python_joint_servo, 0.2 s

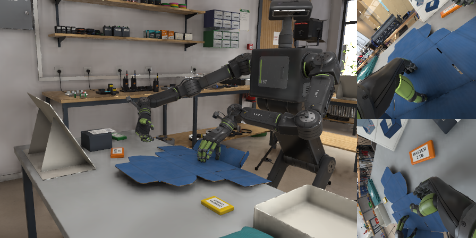R joints 57 39 -58 41 124 -64 50, 620 -253 876, 3 100 -8, 54 -8 -84, 25, tips 15 27 124, 21 67 126, 4 66 125, -12 68 122, -28 70 109. L joints 47 18 -78 101 6 -83 78, 482 -2 799, 13 -1 -99, -99 0 -13, 78, tips 15 0 124, 21 -93 126, 4 -93 125, -12 -94 122, -27 -95 107. Torso joints 420. Base. Camera 1286 893 1202, -57 -80 -20, -81 58 1
right.servo_j([0.991, 0.683, -1.015, 0.713, 2.168, -1.124, 0.880])
right.gripper.move(0.025)
right.move_thumb(0.015, 0.027, 0.124)
right.move_index(0.021, 0.067, 0.126)
right.move_middle(0.004, 0.066, 0.125)
right.move_ring(-0.012, 0.068, 0.122)
right.move_little(-0.028, 0.070, 0.109)
left.servo_j([0.820, 0.315, -1.355, 1.758, 0.108, -1.446, 1.361])
left.gripper.move(0.078)
left.move_thumb(0.015, 0.000, 0.124)
left.move_index(0.021, -0.093, 0.126)
left.move_middle(0.004, -0.093, 0.125)
left.move_ring(-0.012, -0.094, 0.122)
left.move_little(-0.027, -0.095, 0.107)
torso.move(0.420)
base.move(0.000, 0.000, 0.000)

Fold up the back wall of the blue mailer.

right.servo_j([0.991, 0.677, -1.015, 0.705, 2.167, -1.124, 0.876])
right.move_thumb(0.015, 0.026, 0.125)
right.move_middle(0.004, 0.067, 0.125)
right.move_little(-0.027, 0.070, 0.109)
left.servo_j([0.798, 0.329, -1.428, 1.796, -0.066, -1.444, 1.449])
left.move_little(-0.027, -0.094, 0.108)
